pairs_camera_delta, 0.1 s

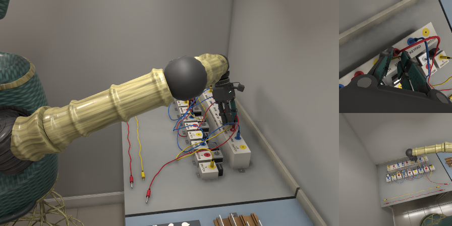R 250 27 1316, 24 95 22, -64 32 -70, 22. Base. Camera 810, 1 -86 -51

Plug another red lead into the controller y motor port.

position x=+2 y=-7 z=-6 rotation rx=+7.1 ry=-2.9 rz=+4.9 | base forward=+0 left=+0 turn_left=+0.0
